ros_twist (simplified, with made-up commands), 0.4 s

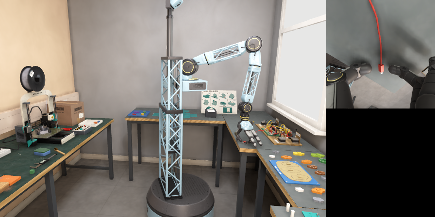R 429 -283 6, 2 -6 -100, 33 -94 6, 41, tips 0 -34 158, 30 124 157, 0 30 160, -30 124 157. Base. Camera -506 -1774 635, 19 96 -21, 98 -19 0

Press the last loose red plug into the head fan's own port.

twist: {linear: {x: 0.001, y: -0.001, z: 0.063}, angular: {x: 0.00, y: 0.00, z: 0.00}}
gripper: {position: 0.039}
thumb: {thumb_x: 0.000, thumb_y: 0.003, thumb_z: 0.000}
index: {index_x: 0.000, index_y: 0.000, index_z: 0.000}
middle: {middle_x: 0.000, middle_y: 0.000, middle_z: 0.000}
ring: {ring_x: 0.000, ring_y: 0.000, ring_z: 0.000}
cmd_vel: {linear: {x: 0.000, y: 0.000}, angular: {z: 0.000}}
